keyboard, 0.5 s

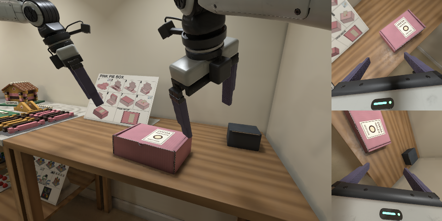R 107 101 380, 25 82 51, 76 -50 42, 128. L -239 99 538, 36 90 25, 56 0 -83, 128. Base. Camera 301, 1 24 97, 100 -4 0

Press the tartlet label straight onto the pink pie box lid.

esc
